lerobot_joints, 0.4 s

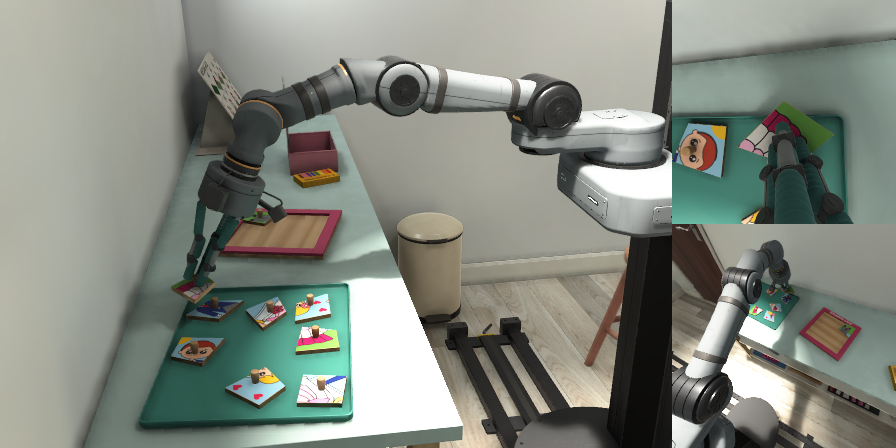R joints 2 -12 70 36 -18 56 -40, 856 95 84, 44 4 -90, 55 -80 24, 13. Torso joints 716. Base. Camera 691 1196 614, -7 -92 -38, -99 9 -5
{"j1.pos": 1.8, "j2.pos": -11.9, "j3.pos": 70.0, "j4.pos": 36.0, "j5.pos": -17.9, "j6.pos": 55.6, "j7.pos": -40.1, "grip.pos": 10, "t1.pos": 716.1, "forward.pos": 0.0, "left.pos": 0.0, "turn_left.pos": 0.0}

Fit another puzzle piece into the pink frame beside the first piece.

{"j1.pos": 1.4, "j2.pos": -11.7, "j3.pos": 70.2, "j4.pos": 35.7, "j5.pos": -18.4, "j6.pos": 55.8, "j7.pos": -39.8, "grip.pos": 0, "t1.pos": 716.1, "forward.pos": 0.0, "left.pos": -48.1, "turn_left.pos": 0.0}
